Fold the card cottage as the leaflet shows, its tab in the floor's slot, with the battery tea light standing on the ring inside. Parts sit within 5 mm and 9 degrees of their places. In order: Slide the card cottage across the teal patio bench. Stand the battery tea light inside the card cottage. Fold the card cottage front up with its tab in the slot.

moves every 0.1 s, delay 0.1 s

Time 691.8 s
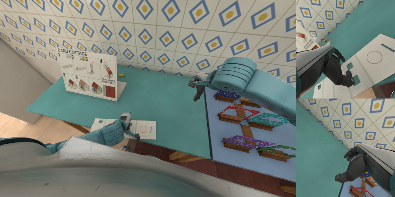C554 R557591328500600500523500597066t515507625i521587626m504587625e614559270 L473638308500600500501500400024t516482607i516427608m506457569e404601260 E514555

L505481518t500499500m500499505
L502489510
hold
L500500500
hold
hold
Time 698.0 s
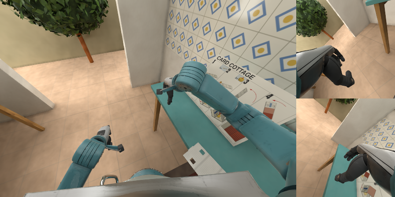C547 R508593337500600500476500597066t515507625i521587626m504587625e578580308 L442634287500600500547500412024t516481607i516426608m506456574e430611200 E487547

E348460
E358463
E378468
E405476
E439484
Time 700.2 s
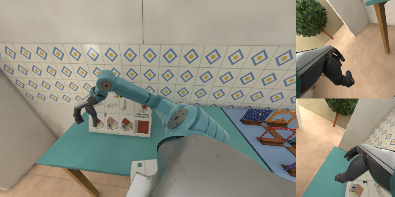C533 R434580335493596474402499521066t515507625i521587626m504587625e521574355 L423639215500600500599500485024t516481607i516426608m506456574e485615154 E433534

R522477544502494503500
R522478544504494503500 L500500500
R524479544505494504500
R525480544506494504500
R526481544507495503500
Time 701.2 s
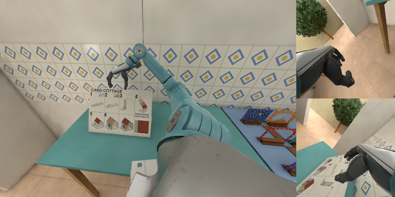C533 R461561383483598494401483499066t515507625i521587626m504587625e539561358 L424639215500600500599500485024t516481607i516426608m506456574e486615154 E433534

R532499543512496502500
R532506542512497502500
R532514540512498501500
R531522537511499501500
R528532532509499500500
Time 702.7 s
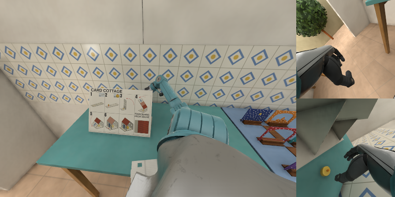C533 R491617418488597521401488495066t515507625i521588626m504587625e542585346 L424639215500600500599500485024t516481607i516426608m506456574e486615154 E433534

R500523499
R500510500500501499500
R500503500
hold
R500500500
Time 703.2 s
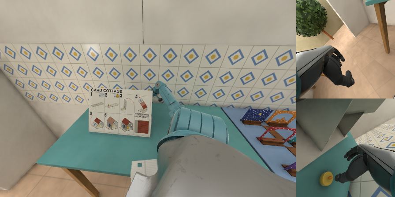C533 R491624417489597521401490497066t515507625i521588626m504587625e542587345 L424639215500600500599500485024t516481607i516426608m506456574e486615154 E433534

hold
hold
R504490500498501500500
R509479501496504499500
R515475501493508497500
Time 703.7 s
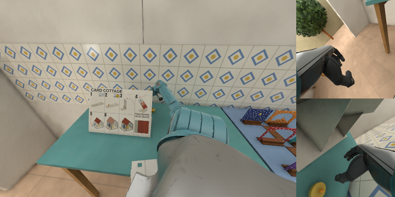C533 R493620417490598518400490499066t515507625i521588626m504587625e543585346 L424639215500600500599500485024t516481607i516426608m506456574e486615154 E433534

R518480501490511496500
R517499501489512496500
R513518500489512496500
R508524499492509497500
R505519500496505498500
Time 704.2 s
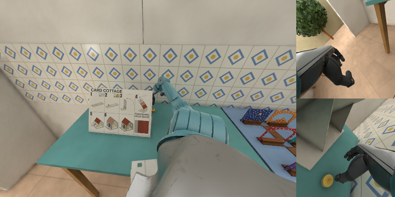C533 R500621417499600502402499520066t515507625i521588626m504587625e544583347 L424639215500600500599500485024t516481607i516426608m506456574e486615154 E433534

R502511500498502499500
hold
hold
hold
R502492499
R506484499
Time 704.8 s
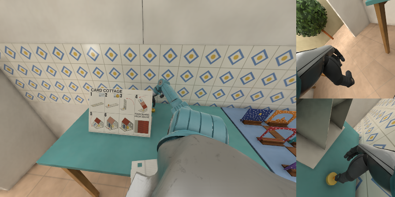C533 R501624417500600500402500522066t515507625i521588626m504587625e544583347 L424639215500600500599500485024t516481607i516426608m506456574e486615154 E433534

R512478499
R517480498500501500500
R517498497
R515518497500500500500
R510523498
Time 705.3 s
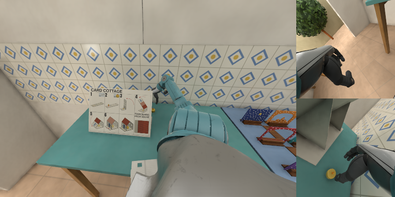C533 R508618416500600500403500523066t515507625i521588626m504587625e549583346 L424639215500600500599500485024t516481607i516426608m506456574e485615154 E433534

R505516499
R501508500
hold
R500500500
hold
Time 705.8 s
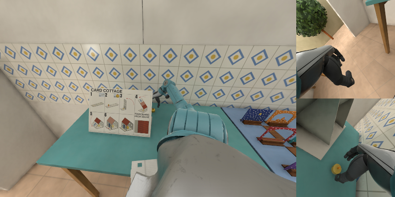C533 R510624415500600500403500522066t515507625i521588626m504587625e549584345 L424639215500600500599500485024t516481607i516426608m506456574e486615154 E433534

hold
hold
R500510501t500503500i500497500m500495500
R499519502
R499523502i500497500m500495500
R500521501t500503500i500497500m500495500
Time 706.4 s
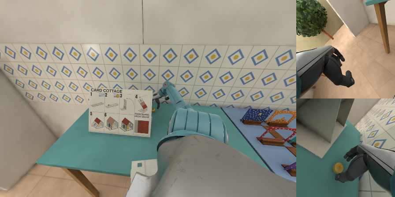C533 R510630416500600500403500522059t515509625i521585626m504582625e547585345 L424639215500600500599500485024t516481607i516426608m506456574e486615154 E433534

R500516500i500496500m500495500
R500510500t500503500i500496500m500495500
R500505500t500503500i500496500m500495500
Rt500504500i500495500m500495500
Ri500495500m500495500
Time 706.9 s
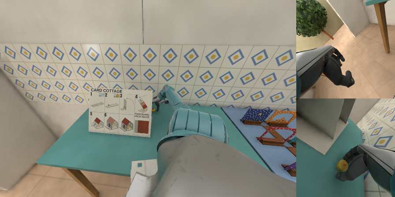C533 R510635416500600500403500522048t516513625i521579626m504574625e546586345 L424639215500600500599500485024t516481607i516426608m506456574e486615154 E433534

Rt500504500i500494500m500495500
Rt499505500i500494500m500495500
Rt499505500i500493500m500495500
Rt500506500i500493500m500495500
Rt500506500i500493500m500495500
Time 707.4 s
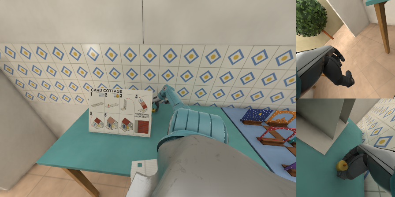C533 R510635416500600500403500522033t515520625i521569626m504567626e546586345 L424639215500600500599500485024t516481607i516426608m506456574e486615154 E433534

Rt500501500i500498500m500497500
Rt500507499i500495499m500498499
Rt501512497i500493497m500497498
R500499500t501516496i500491497m500496498
R502495500500501500500
R504489501500502500500i499491498
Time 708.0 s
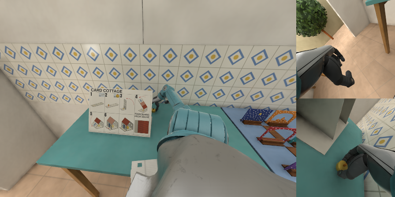C533 R510635416500600500403500523030t515521624i522567625m504565625e546586344 L424639215500600500599500485024t516481607i516426608m506456574e486615154 E433534

R508479502500503500500
R511468503501503499500
R511459503501504499500
R509454502501503500500
R506451502501502500500
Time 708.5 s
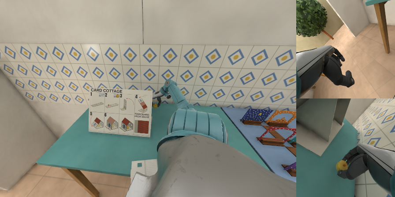C533 R515619417501600502404500528030t515522624i521567626m504566625e552582345 L424639215500600500599500485024t516481607i516426608m506456574e485615154 E433534

R502450501501501500500
R498449500500499500500
R494450499500497500500
R490453498499496500500
R487458496498496500500
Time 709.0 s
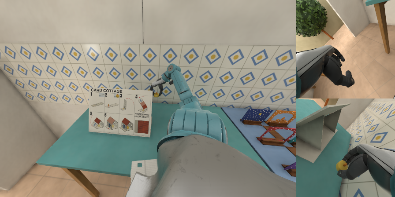C533 R514592418500600503404500527030t515522624i521567626m504566625e552571351 L424639215500600500599500485024t516481607i516426608m506456574e485615154 E433534

R489468497498497500500
R492480497498497501500
R496491498
R499498500
hold
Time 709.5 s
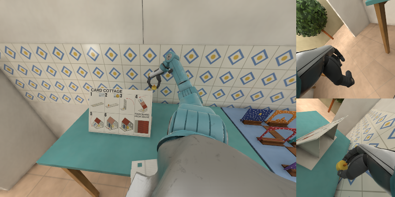C533 R510580416500600500403500522030t515522624i521567626m504566625e551565354 L424639215500600500599500485024t516481607i516426608m506456574e486615154 E433534

hold
hold
B498499498
B493496491
B485492481
B477488471
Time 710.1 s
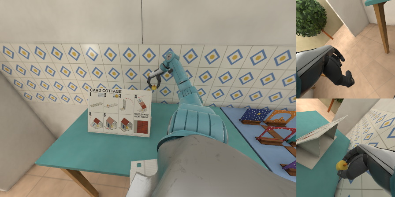C533 R510580416500600500403500522030t515522624i521567626m504566625e554565354 L424639215500600500599500485024t516481607i516426608m506456574e487615154 E433534

B469485461
B462482453
B456479446
B451477439
B446475433
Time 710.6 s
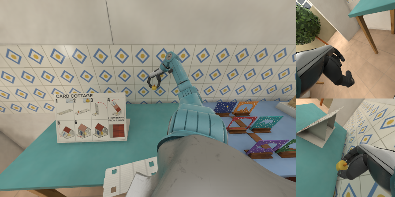C533 R510580416500600500403500522030t515522624i521567626m504566625e558565353 L424639215500600500599500485024t516481607i516426608m506456574e487615155 E433534

R501499499 B443474428
B440473425
B438472424
B438472423
B438472424
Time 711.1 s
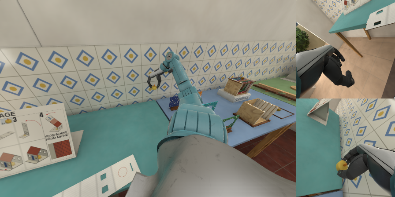C533 R510580416499600500403499522030t515522624i521567626m504566625e559565353 L424639215500600500599500485024t516481607i516426608m506456574e487615155 E433534

B440473426
B443474429
B447475433
B451477439
R499500500500500499500 B457480446
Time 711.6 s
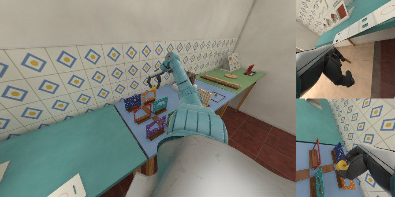C533 R510580416499600500403499522030t515522624i521567626m504566625e556565353 L423639215500600500599500485024t516481607i516426608m506456574e487615154 E433534

B463483454
B470485462
B478488471
B486492481
B493497491
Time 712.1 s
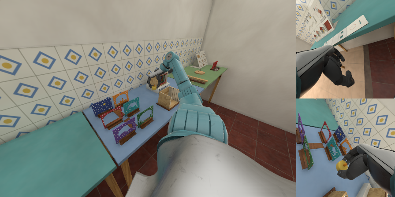C533 R510580416500600500403500522030t515522624i521567626m504566625e551565354 L423638215500600500599500485024t516481607i516426608m506456574e485615154 E433534

hold
hold
hold
hold
hold
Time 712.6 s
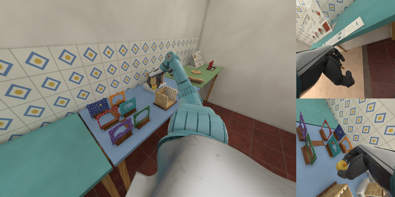C533 R510580416500600500403500522030t515522624i521567626m504566625e551564354 L424639215500600500599500485024t516481607i516426608m506456574e486615153 E433534

hold
hold
E503501
E517501
E541502
E570502
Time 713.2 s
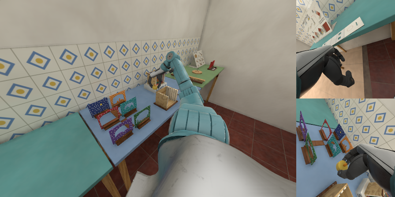C533 R517580416500600500403500526030t515522624i521567626m504566625e556564352 L423639218500600500598500481024t516481607i516426608m506456574e483615154 E436534

E599503
E624504
E644505
E657505
E662505
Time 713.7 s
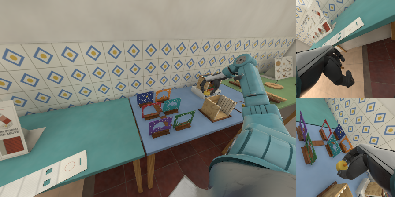C535 R620580373500600500436500577030t515522624i521567626m504566625e615564299 L430638266500600500570500428024t516481607i516426608m506456574e442615179 E471535

E660505
E650505
E633505
E610504
E582503
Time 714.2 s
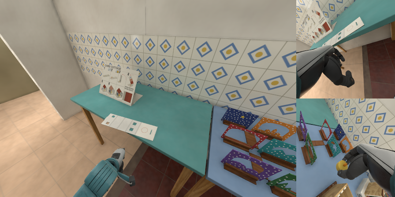C536 R687579240500600500513500599030t515522624i521567626m504566625e629563193 L479638307500600500494500400024t516481607i516426608m506456574e423614240 E518536

E550501
hold
hold
hold
hold
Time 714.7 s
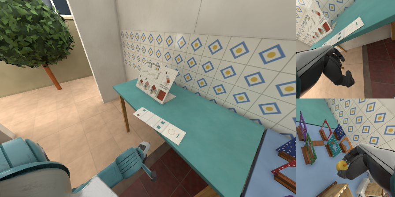C536 R684579197500600500535500593030t515522624i521567626m504566625e616563165 L496638310500600500472500404024t516481607i516426608m506456574e427614257 E531537

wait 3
Lt500501502i500497503m500500502
Lt502507511i501489512m499497518
Lt501518516i503478516m498481539
Lt498527513i505476511m500449545
Lt499523505i506483503m501446531
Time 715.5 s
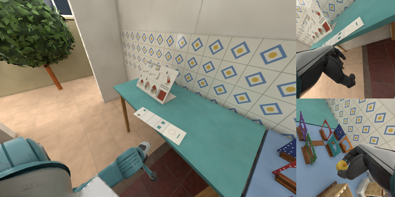C536 R684579197500600500536500593030t515522624i521567626m504566625e616563165 L497638310500600500472500404064t517499623i519403625m504436615e427614258 E531537

Rt501513498i499489497m500495498 Lt499512500i505492500m502459510
Lt499505499m501481500
Li501499500
Lt499497501i500504501m500501500
R497500503 L500504502499498497500t500488501i500509501m500508500
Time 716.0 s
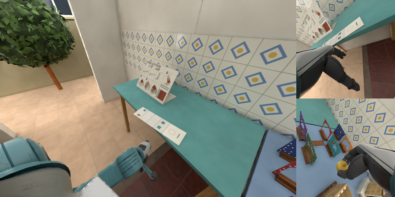C536 R684579197500600500536500593030t515521625i520567625m504565625e616563165 L497638310500600500472500404096t515511623i524395625m506395625e427614258 E531537

R493500508 L501510504497496493500t500484501i500512501m500512500
R486499517500498500500 L501519508494494488500t500487500i500512500m500512500
R479499527 L500526511493492484500t500488500i500511500m500512500
R472500535500497500500 L497527514493490481500t500493500i500511500m500512500
R467501540500497500500 L495525515493490479500t500493500i500510500m500511500
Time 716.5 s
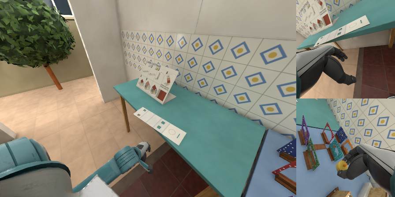C536 R675579208501600499533500594030t515521625i520567625m504565625e614570166 L497648315524597491483495402061t515491624i523415626m506414625e422612253 E531537

R464502543501497501500 L493521516493490478500t500495500i500504500m500505500
R463502544501496501500 L492517517494490478500t500496500i500504500m500504500
R463504544501496501500 L490513518495490479500t500499500i500501500m500501500
R463505543501497501500 L488509519495490479500t500501500
R463506543501497500500 L486505520496491478500t500498500i500501500m500501500
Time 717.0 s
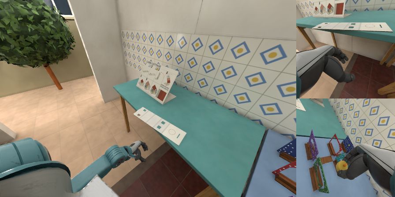C536 R655581231500600500527500596030t515521625i520567625m504565625e612577169 L494655324561578489498488401050t515486624i523421626m506421625e414608252 E531537

R463507543500497500500 L486501520496491478500t500493499i500504499m500504499
R463507542501497501500 L485498521496490479500t500499500i500501500m500501500
R463508542501497501500e506496507 L483495521496490479500t500501500
R463509542501497501500 L483492521496490479500
R462510541501497500500 L483490521495489480500
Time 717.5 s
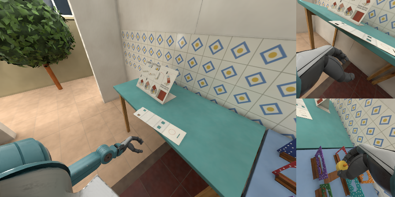C536 R635585253500600499522501598030t515521625i520567625m504565625e615576173 L487652335588548498509480402047t515484624i523422626m506422625e402601260 E531537

R462511541501497500500 L483489521495489481500
R463511541501497500500e509502527 L483488520496490481500
R463512541501497501500e506510536 L482487520496490481500
R462513542501497501500e502516542 L482486521495489481500
R463513541501498500500e497519545 L483485520494488481500
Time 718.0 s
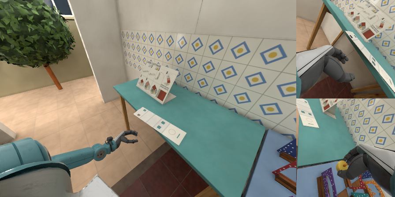C536 R614591274500600499517501599030t515521625i520567625m504565625e618578188 L478644347598515514518467407048t515485624i523422626m506422625e393590277 E531537

R463513540501498500500 L484485519494488481500e499497504
R462514539500497500500 L485486518494488481500e501501499
R462515539500497500500 L486486518493487481500e502503497
R462516539501497500500 L487487517492487481500
R462516539 L488489516492487482500
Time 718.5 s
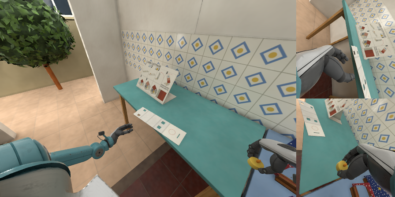C536 R594599295500600499512501599030t515521625i520567625m504565625e612588213 L469636357592484536523448418048t515485624i523422626m506422625e393590278 E531537

R462516539501498500500 L490491515491487482500
R462517538500497500500 L491492514491487482500
R462518538 L493495512490487483500
R463518538501498500500t500515497i500491498m501496499 L495497511490487483500
R463519537501497500500 L497498510489487484500
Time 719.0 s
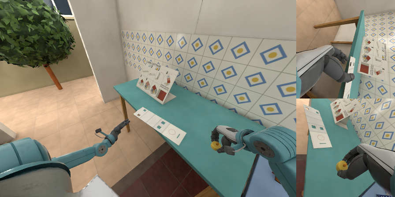C536 R573608316500600499508501600030t515521625i520567625m504565625e599593233 L464631366572465560521428434048t515485624i523422626m506422625e398596272 E531537

R463520537 L498500509489488484500
R463520537501498500500 L500502508489489485500
R463521537501498500500 L501504507489489486500
R463522536501498500500 L503506507488489486500
R464523536501498500500 L504508506487490485500
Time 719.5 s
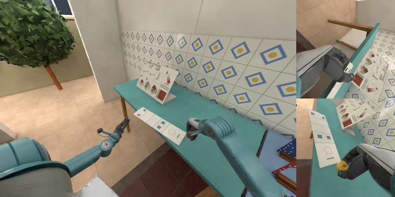C536 R553619335500600499504501600030t514521625i521567626m504565625e582593249 L463633371546463581510412454048t515485624i523422626m506422625e405603268 E531537

R466523533501498501500e474490524 L505509507486490485500
R471522528501498501500t502514497e482484522 L507511507486491486500
R480518520e488486516 L508509507489493489500
R489513512e493491510 L507507506492495493500
R496508505 L505504504495498496500
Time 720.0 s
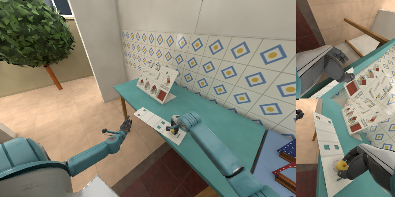C536 R539629348500600500502500600030t514521624i521567626m504565625e572586259 L466638375526473593494404474048t515485624i523422626m506422625e409605274 E531537

R499503502
L501500501500500500500
L500500500
hold
hold
R500504502
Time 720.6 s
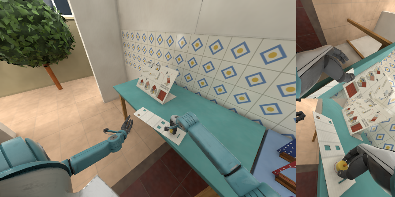C536 R539630349500600500502500600030t514521624i521567626m504565625e572586259 L466638375525474593493403475048t515485624i523422626m506422625e409605275 E531537

R500508504e500496503
R500509503e502495504
R501507501t503514497e503496502
R501504500
hold
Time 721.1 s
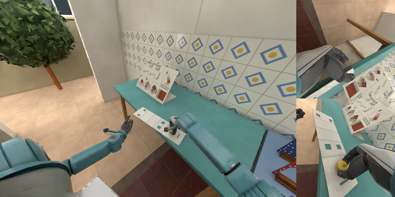C536 R539633350500600500502500600030t515521624i521567626m504565625e572584260 L466638375525474593493403475048t515485624i523422626m506422625e409605275 E531537

hold
Rt501511498i500493498m500497499
Rt500504500i500497500m500499500
Rt500499500i500501500m500501500e502497502
R500500500t500499500i500501500m500501500
Rt500498500i500502500m500502500
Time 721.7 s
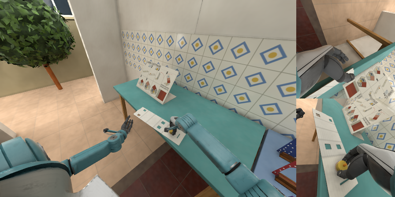C536 R539633350500600500502500600033t515519625i521568626m504566625e573584261 L466638375525474593493403475048t515485624i523422626m506422625e409605275 E531537

Rt500498500i500502500m500503500
Rt500495500i500507500m500507500
Rt500491500i500512500m500513500
Rt500494500
Rt500498500m500507500
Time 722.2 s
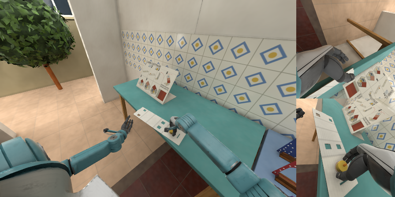C536 R539634350500600500502500600053t515512625i521580626m504579626e573584260 L466638375525474593493403475048t515485624i523422626m506422625e409605275 E531537

hold
hold
R500499500
R500494500
R500488500e507491504
R500479500e512483507
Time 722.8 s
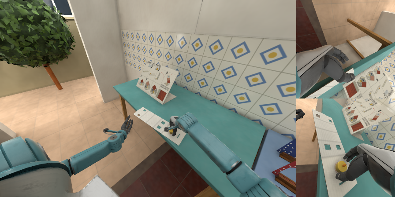C536 R539631350499600500502500600054t515512625i521581626m504581626e574582261 L466638375525474593493403475048t515485624i523422626m506422625e409605275 E531537

R500472500e515477509
R500475500e512480507
R500483500e507486505
R500492500
hold
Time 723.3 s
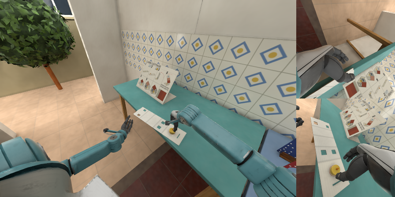C536 R539621350500600500502500600054t515512625i521581626m504581626e579574264 L466638375525474593493403475048t515485624i523422626m506422625e409605275 E531537

hold
Ri500500499
Rt516507500i500509499m500505501
Rt542530493i502525496m500517501
Rt552553477i504546484m500543497
Rt535567460i504544479m500556484
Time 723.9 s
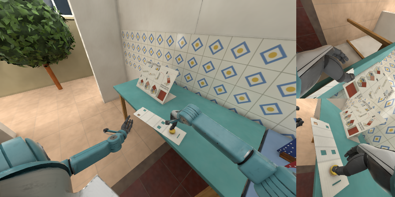C536 R539621350500600500502500600052t557539618i523609621m504603627e579574264 L466638375525474593493403475048t515485624i523422626m506422625e409605275 E531537

Rt502564455i503530481m500546480
Rt486542469i502514489m500523485
Rt489517488i501508492m500510491
Rt493503501i501501499m500497502
Rt494493511i502489510m500451520
